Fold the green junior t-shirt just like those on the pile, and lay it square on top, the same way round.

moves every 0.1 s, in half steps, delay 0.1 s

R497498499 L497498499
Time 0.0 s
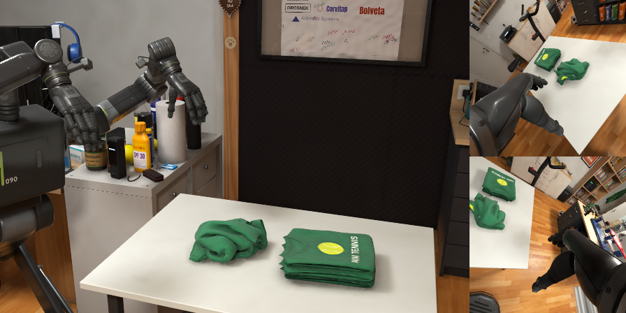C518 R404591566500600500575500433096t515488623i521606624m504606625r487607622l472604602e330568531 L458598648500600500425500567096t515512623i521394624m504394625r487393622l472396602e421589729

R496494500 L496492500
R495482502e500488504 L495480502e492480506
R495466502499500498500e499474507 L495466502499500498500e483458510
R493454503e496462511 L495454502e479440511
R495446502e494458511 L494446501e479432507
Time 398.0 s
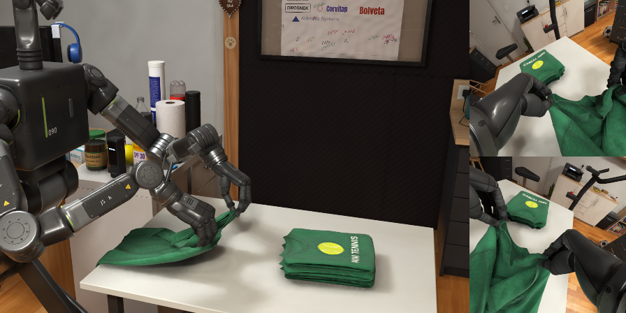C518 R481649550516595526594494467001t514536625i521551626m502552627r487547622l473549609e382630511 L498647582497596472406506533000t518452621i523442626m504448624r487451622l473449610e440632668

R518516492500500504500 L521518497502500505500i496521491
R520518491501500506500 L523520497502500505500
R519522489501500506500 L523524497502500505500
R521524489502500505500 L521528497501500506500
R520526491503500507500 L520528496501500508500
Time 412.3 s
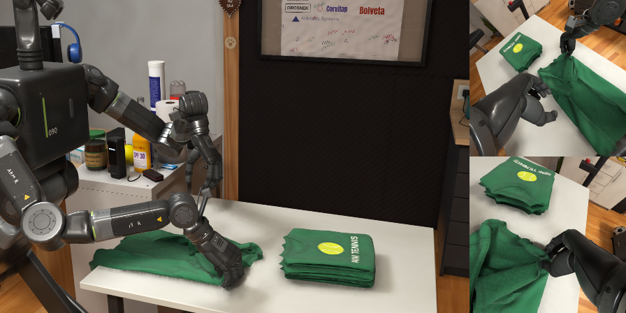C518 R492671543497594533593514467012t515534624i521561625m504561625r487559622l472560609e393628519 L471633600466594494420474554040t515480625i521426625m504426625r487425622l472423609e444625678

hold
R496496502498500501500t500493500i500506500m500506500r500507500l501507500
R496494502t500497500i500502500m500503500r500502500l500502500 L498498501500502500500
R498474496t500495500i500505500m500505500r500505500l500505500 L498502496501510497500
R500454489t500497500i500503500m500503500r500503500l500503500 L498504490504518494500
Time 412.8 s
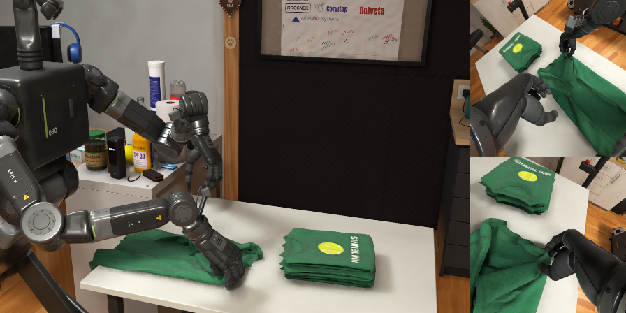C518 R492670542497595532594514468025t515527624i521567625m504567625r487567622l472569609e393627519 L471634600466594495421475556040t515480625i521426625m504426625r487425622l472423609e445625677

R501446488497496499500t500495500i500505500m500505500r500505500l500505500 L496506486506522493500
R497454488496492500500i500502500m500503500 L496508486504524494500
R493460488492484501500i500502500 L496508486504524494500
R487462490490476502500 L496508486505526491500
R482464493488472503500 L496508486505526491500
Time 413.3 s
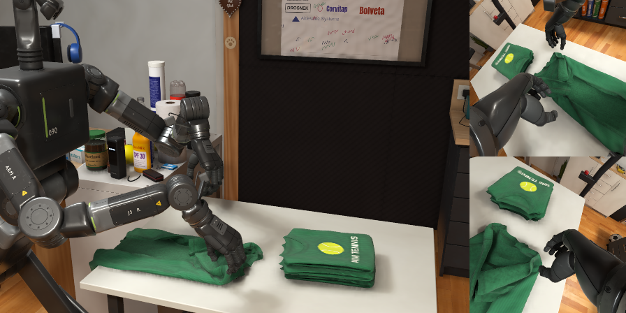C518 R491659539494596527596513475034t515523624i521571625m504571625r487572622l472574609e394623516 L471636597471596505432476569040t515480625i521426625m504426625r487425622l472423609e446624676

R476464491487470501500t500499500m500501500l500501500e499474474 L496508486505526491500
R470466491486470502500 L498510486505528491500
R466468493486470502500i500501500r500501500 L498510486505528491500i500501500m500501500
R463470496486468504500 L496510486505528491500
R463472496486468504500t500499500 L495508485505530491500
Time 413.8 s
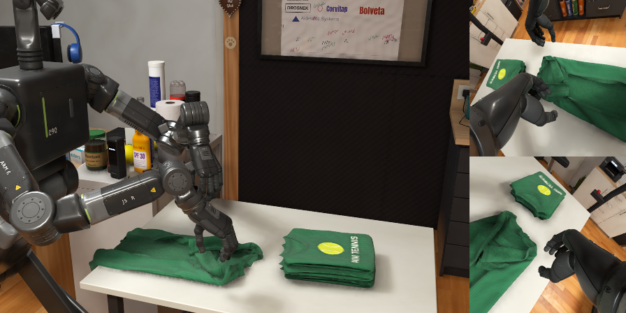C518 R484651536487598513599513500035t515522624i521572625m504572625r487573622l472575609e393618509 L471639593481597516449477583039t515480625i521426625m504426625r487425622l472423609e447622673

R464474498486468502500 L495510485505530491500
R463480501486468502500 L496510486505530491500t500499500r500501500l500501500
R466484502486466504500 L496510486507530490500
R469486503488466503500 L498510486507530490500
R471488504490466502500 L498510486505530491500
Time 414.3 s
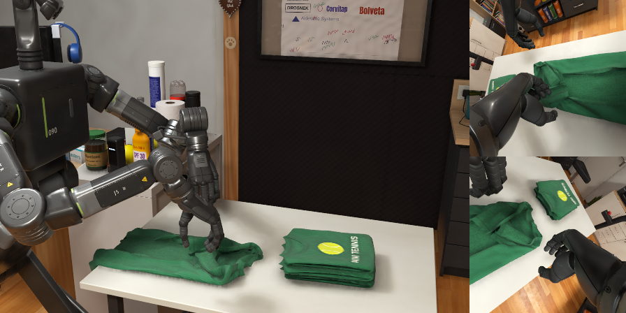C518 R475646535484599495595517528036t515521624i521572625m504572625r487573622l472575609e390614504 L471642590495597525472475593038t515480625i521427625m504427625r487426622l472424609e449620669

R474490505492466501500 L496510486505530491500
R476492504495468502500 L494510487505528491500
R475492507495468502500 L495510489505526491500
R475494507495470502500 L498510490505526491500
R476494506494470501500 L497508488503526492500
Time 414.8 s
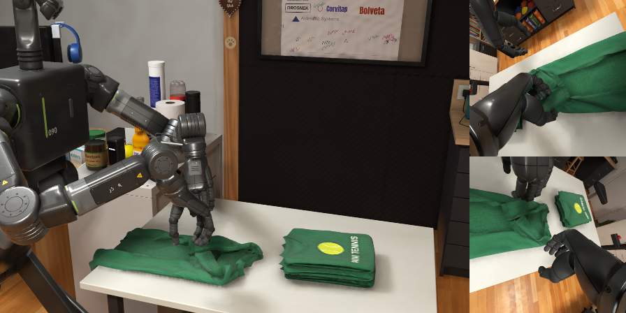C518 R469644536485598484582521553036t515521624i521572625m504572625r487573622l472575609e388612501 L471645586509595529494471596038t515480625i521427625m504427625r487426622l472424609e450619666

R478494505494472501500 L497506488504524494500
R479496507495472502500 L496508491504524494500
R479496507495474502500 L497508493504524494500
R480496509496476502500 L497508493504522494500
R487496506498484501500 L498504495502512495500
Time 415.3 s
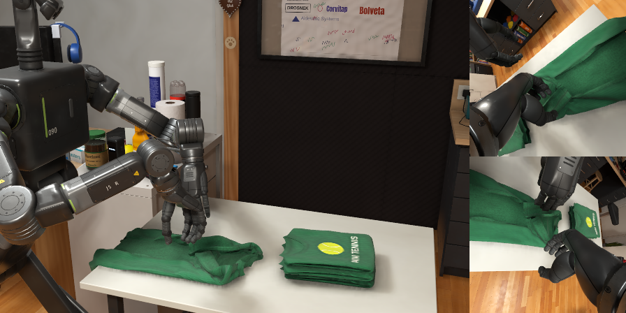C518 R463643537489596476566525571036t515521624i521572625m504572625r487573622l472575609e387611500 L471648583522593529514467593038t515480625i521427625m504427625r487426622l472424609e451617663

L497500499501504497500
R499498503
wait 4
L499498503
hold
hold
L498510496496498502500
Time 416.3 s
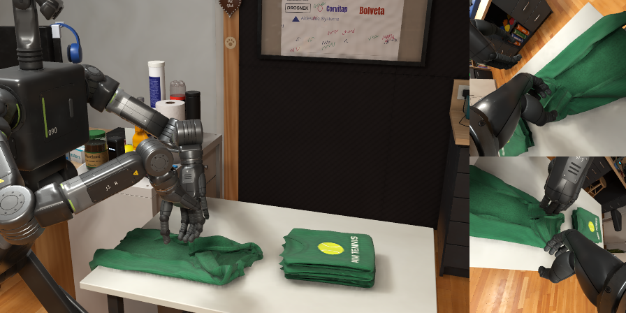C518 R462643537490596475563526574036t515521624i521572625m504572625r487573622l472575609e387611499 L471648582524593529517466593038t515480625i521427625m504427625r487426622l472424609e451617662

L500524489495496502500
L499532487493496503500
L497534488493496503500
L499536487493494505500
L497540488492494506500
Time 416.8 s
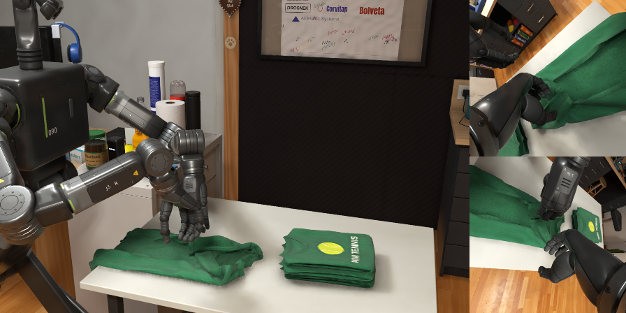C518 R462643537490596475563526574036t515521624i521572625m504572625r487573622l472575609e387611499 L471656579521595525514471595038t515480625i521427625m504427625r487426622l472424609e449620662

L498540490493496503500
L497540493495496502500
L495538493
L496538495
L497536497
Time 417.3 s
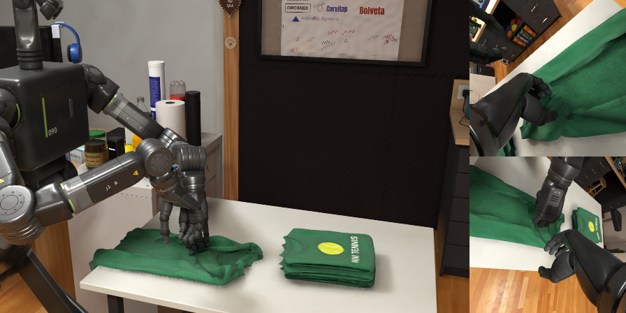C518 R462643537490596475563525574036t515521624i521572625m504572625r487573622l472575609e387611499 L470668576517596522512476596038t515480625i521427625m504427625r487426622l472424609e445626661

L497532499
L498518501
hold
hold
hold
L498498501496500500500t500499500r500502500l500502500
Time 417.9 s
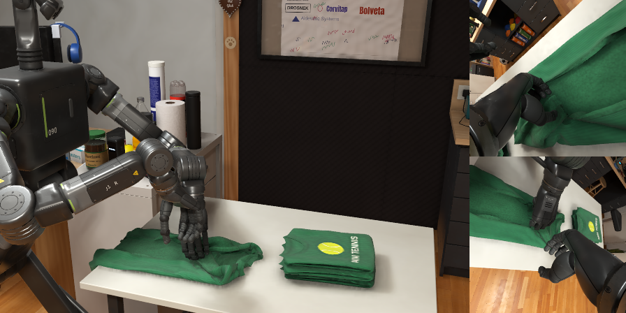C518 R462643537490596475563525574036t515521624i521572625m504572625r487573622l472575609e387611499 L470672576517596522512476596038t515480625i521427625m504427625r487426622l472424609e443627661

L498498501491502500500t500494499i500503500m500502500r500506500l500506500
L498498501489502500500t501486497i499507499m500504499
L498500501490502502500t502479494i499511497m500506498r500504500l500504500
L498500501490500502500t502477493i499513497m500508498r500503500l500503500
L498500501492500501500t501483495i500510498m500507499r500503500l500503500
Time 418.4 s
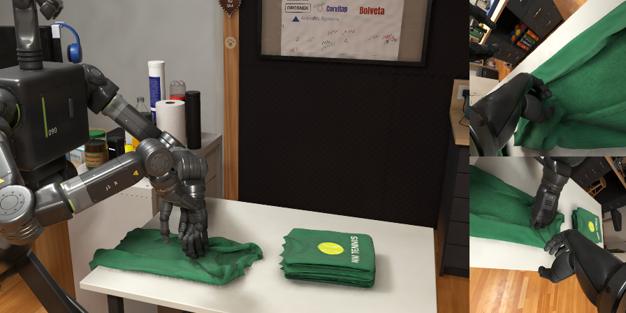C518 R462643537490596475563525574036t515521624i521572625m504572625r487573622l472575609e387611499 L470673575516598514513484598008t517458619i520438623m504433624r487433622l472431609e442629664

L500500500492502501500i500507499r500504500l500504500
L500500500492502501500t500497500m500504500r500505500l500505500
L497500499494500501500t500501501r500505500l500505500
Lt500502502i500503500m500503500r500505500l500505500
L499498498t500503502i500503500
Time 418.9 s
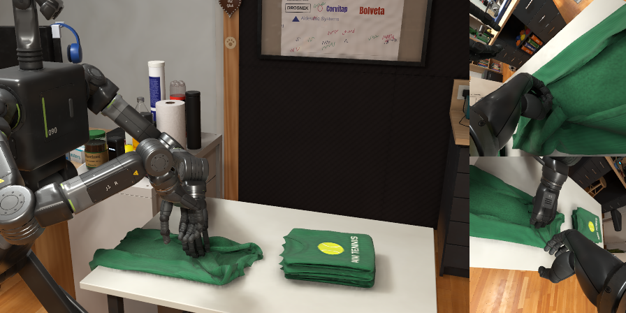C518 R462643537490596475563526574036t515521624i521572625m504572625r487573622l472575609e387611499 L470673574515598508514489598000t516453619i520442623m504440623r487440622l472438609e441630665

L498498496t500500501r500503500l501502500
L498498496i500504499m500502500r500503500l501502500
L499498498t500497499i500504499l500502500
L499498498t501495498i500506498m500503500l500502500
Lt501492497i500507498m500503500
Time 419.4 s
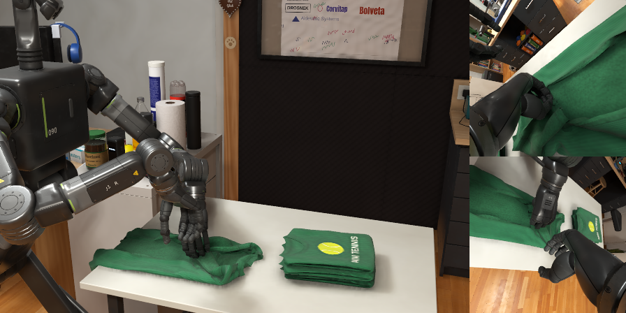C518 R462643537490596475563526574036t515521624i521572625m504572625r487573622l472575609e387611499 L470673573515598508514489598000t516454620i521444624m504443623r487444622l472441609e441630665

L497498499t502489495i500509497m500503499r500501500l500501500
L498498496t502487494i499511496m501504499r500502500l500502500
Lt502485493i499513495m501504499
L499500498i499513495l500502500
Lt503486493i499515494m500504498r500502500
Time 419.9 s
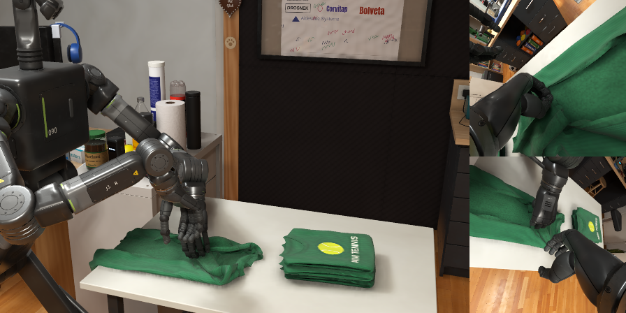C518 R462643537490596475563525574036t515521624i521572625m504572625r487573622l472575609e387611499 L470673572515598508514489598000t516449619i521443625m505446623r487446622l472444609e441630664

L498498501t503486493l500502500
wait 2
Lm500504499
L498498501
Li499516494r500501500
Lt503485492m500504498
Ll500501500
Lm500504498
Lr500501500
L499494503i498516493m501504498
L502486504t503485492
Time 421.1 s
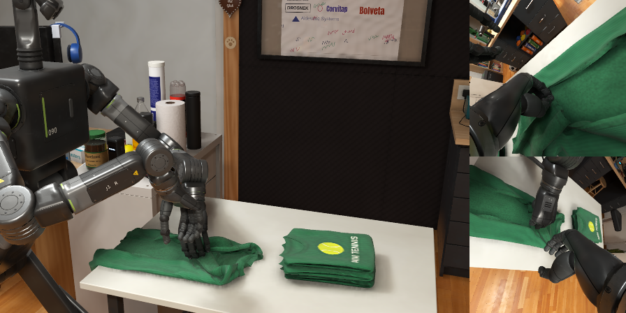C518 R462643537490596475563526574036t515521624i521572625m504572625r487573622l472575609e387611499 L470673572515598508514489598000t515449619i522444625m504448623r487449622l472447609e441630663

L506478504
L507476506
L507476506t503485492i496515494
L507474506t499508505i497504500m500501502r500504500l500504500
L510474507500498500500i498504500r501500500l500501500
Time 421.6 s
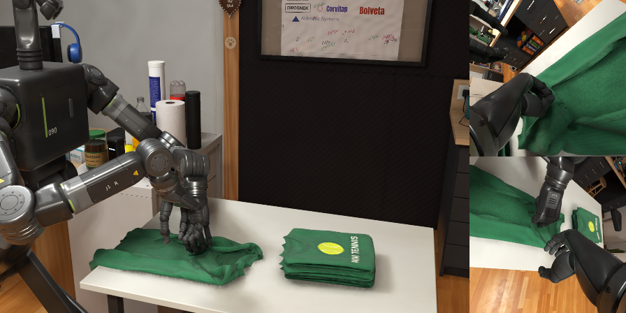C518 R462643537490596475563526574036t515521624i521572625m504572625r487573622l472575609e387611499 L471669573515598508514489598000t516449619i523445625m504448623r487449622l472447609e443629664

L510476509500494500500t500507503i499504499m500498501l501499500
L510476509500492500500t501491497i499511496m500502499r500498500
L510478507500492500500t500496499i499508497m500501499l500499500
Lt500501501i499505499m500501500
Lt500502500i500505499
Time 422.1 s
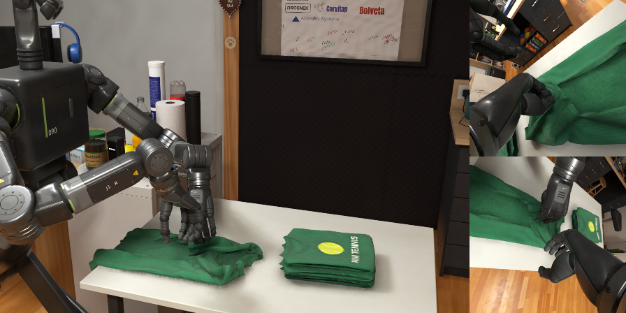C518 R462643537490596475563526574036t515521624i521572625m504572625r487573622l472575609e387611499 L474663574515598509509490599000t515452623i522445626m504448625r487450622l473447609e444627664

L499498503
Lt500501500i500504499r500499500l500499500
L501498502500498500500t500504501i499501499m500498500r500497500l500497500
L503498501498496501500t500508501i500494500m500495500r500494500l500495500
L504498500499494503500t500511501i500492500m500493500r500492500l500493500
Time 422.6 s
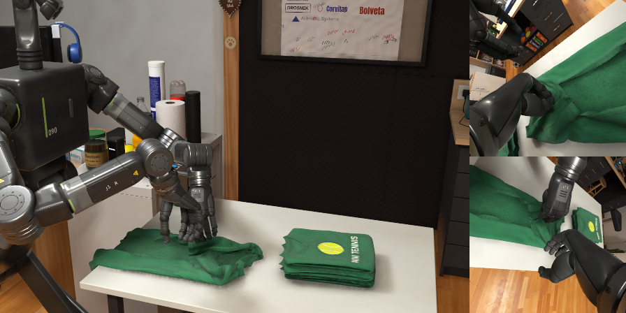C518 R462643537490596475563526574036t515521624i521572625m504572625r487573622l472575609e387611499 L475663574515598509508489599000t515455623i522446626m504448625r487448622l472446609e444626664

L503498501499494503500t500507501i500497500m500496501r500495500l500495500
L503498501t500507500i500496499m500494500r500494500l500493500
L503498501498496501500t500505500
L504498500499494503500t500506500i499495499m500494500r500494500l500494500
L504498500499492503500t500503500i499497500l500497500
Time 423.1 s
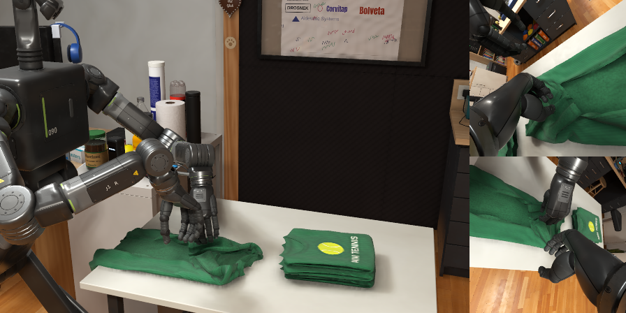C518 R462643537490596475563526574036t515521624i521572625m504572625r487573622l472575609e387611499 L476663574513599509504491599014t515468624i522439625m504439625r487439622l472436609e444627664

L504498500t500505500i500495500m500494500r500495500l500495500
L505498502500494500500t500504500i500496500r500496500l500496500
L504498500501494502500t500506500i500495500m500495500r500495500l500494500
L503498501499494503500i500496500r500496500
L503498501t500505500i500495500m500495500r500495500l500495500
